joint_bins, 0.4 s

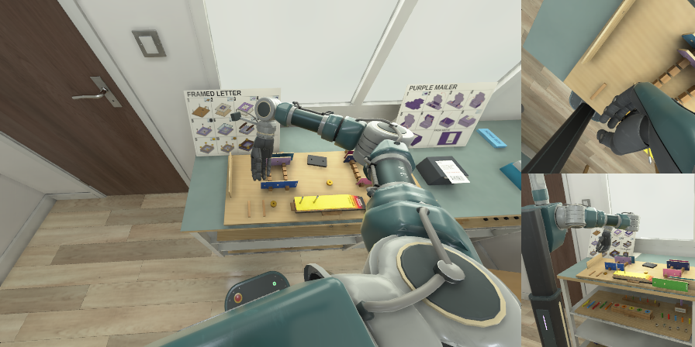R joints 67 44 -77 85 104 -95 51, 437 -114 960, -88 30 -38, 42 8 -91, 9, tips 15 35 124, 21 59 125, 4 58 125, -12 59 122, -28 61 109. Torso joints 756. Base. Head -18 56. Camera 123 -23 1465, 53 -18 -83, -31 -95 0

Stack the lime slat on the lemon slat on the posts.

128 128 128 128 128 128 128 22 128 128 128 128 128 128 128 128 128 128 128 128 128 128 128 128 133 146 128 128 128
